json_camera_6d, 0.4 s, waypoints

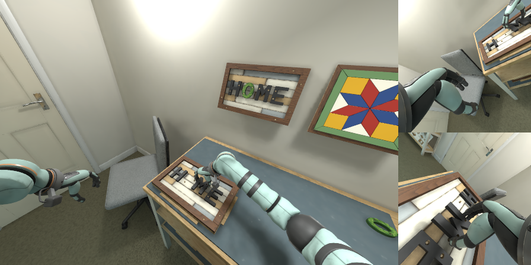R 18 243 659, 0 84 54, -82 -31 49, 53, tips 13 8 104, 18 73 105, 4 74 106. L -369 199 456, -1 84 54, -17 53 -83, 41, tips 13 -12 105, 18 -66 105, 3 -66 106. Base. Head 0 27. Camera 622, 0 -84 -54
{"right": {"position": [0.018, 0.243, 0.659], "rotation": [-0.579, 0.436, -0.689, -0.815, -0.313, 0.487], "gripper": 0.053, "thumb": [0.013, 0.008, 0.104], "index": [0.018, 0.073, 0.105], "middle": [0.004, 0.074, 0.106]}, "left": {"position": [-0.369, 0.199, 0.456], "rotation": [0.985, 0.100, -0.143, -0.174, 0.533, -0.828], "gripper": 0.041, "thumb": [0.013, -0.012, 0.105], "index": [0.018, -0.066, 0.105], "middle": [0.003, -0.066, 0.106]}, "base": [0.000, 0.000, 0.000], "head": [-0.002, 0.475]}

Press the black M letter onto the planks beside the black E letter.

{"right": {"position": [0.018, 0.252, 0.667], "rotation": [-0.579, 0.436, -0.689, -0.815, -0.312, 0.488], "gripper": 0.039, "thumb": [0.014, 0.022, 0.103], "index": [0.017, 0.065, 0.105], "middle": [0.003, 0.067, 0.104]}, "left": {"position": [-0.369, 0.199, 0.456], "rotation": [0.985, 0.100, -0.143, -0.174, 0.533, -0.828], "gripper": 0.043, "thumb": [0.013, -0.012, 0.105], "index": [0.018, -0.067, 0.105], "middle": [0.003, -0.066, 0.106]}, "base": [0.000, 0.000, 0.000], "head": [-0.001, 0.476]}
